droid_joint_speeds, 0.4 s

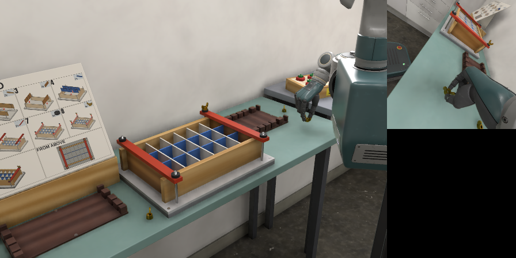R joints 91 139 -106 101 124 -69 -87, 121 -535 23, -1 -1 -100, 79 61 -1, 4, tips 15 33 125, 15 60 126, 6 44 68, -10 41 60, -21 40 54. Torso joints 638. Base. Camera 275 926 660, 18 -88 -43, -98 -19 -3

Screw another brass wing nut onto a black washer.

[-0.12, -0.21, 0.26, 0.56, -0.02, -0.18, 0.06, 1.00, 0.000, 0.000, 0.000, 0.000, 0.000, 0.000, 0.000, 0.000, 0.000, 0.000, 0.000, 0.000, 0.000, 0.000, 0.000, 0.000, 0.000, 0.000, 0.000]
